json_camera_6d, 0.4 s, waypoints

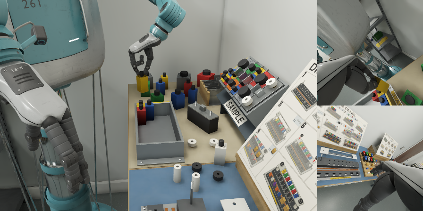R -145 75 379, 1 89 46, 77 29 -57, 96, tips 15 -12 123, 21 106 124, 4 106 125. L -62 -120 963, 1 88 47, 98 -9 15, 3, tips 15 -33 124, 17 -57 125, 6 -45 64. Base. Camera 512, -1 -89 -46
{"right": {"position": [-0.145, 0.075, 0.379], "rotation": [0.641, -0.360, 0.678, 0.768, 0.289, -0.572], "gripper": 0.096, "thumb": [0.015, -0.012, 0.123], "index": [0.021, 0.106, 0.124], "middle": [0.004, 0.106, 0.125]}, "left": {"position": [-0.062, -0.120, 0.963], "rotation": [-0.174, -0.461, 0.870, 0.985, -0.087, 0.151], "gripper": 0.003, "thumb": [0.015, -0.033, 0.124], "index": [0.017, -0.057, 0.125], "middle": [0.006, -0.045, 0.064]}, "base": [0.000, 0.000, 0.000]}

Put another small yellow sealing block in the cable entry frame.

{"right": {"position": [-0.145, 0.075, 0.379], "rotation": [0.641, -0.360, 0.678, 0.767, 0.289, -0.572], "gripper": 0.096, "thumb": [0.015, -0.012, 0.123], "index": [0.021, 0.106, 0.124], "middle": [0.004, 0.106, 0.125]}, "left": {"position": [-0.052, -0.111, 0.943], "rotation": [-0.472, -0.408, 0.782, 0.882, -0.228, 0.413], "gripper": 0.000, "thumb": [0.018, -0.048, 0.119], "index": [0.019, -0.043, 0.120], "middle": [0.006, -0.045, 0.064]}, "base": [0.000, 0.000, 0.000]}
